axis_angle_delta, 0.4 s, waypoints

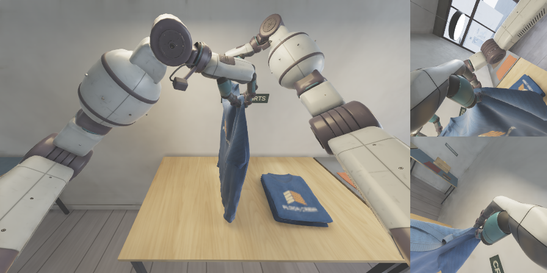R 885 -113 702, 29 19 -94, 32 90 28, 0, tips 21 53 151, 31 68 155, 6 67 152. L 561 -110 661, 50 -32 -81, 8 94 -33, 0, tips 22 -52 151, 30 -71 155, 6 -66 153. Base. Head 0 28. Camera 130 0 769, 88 0 -47, 0 -100 0

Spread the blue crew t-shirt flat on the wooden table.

right position: 1.0 0.5 0.4; rotation: -0.27 -0.42 0.86 2.9; thumb: 0.4 1.7 -0.7; index: -0.1 -1.6 -0.7; middle: 0.1 -0.4 -0.1
left position: 0.6 0.1 2.5; rotation: -0.48 0.64 -0.60 3.9; thumb: 0.2 -1.9 -0.7; index: -0.1 1.7 -0.7; middle: 0.0 0.5 -0.2
base: 0.0 0.0 0.0
head: 0.0 -0.1
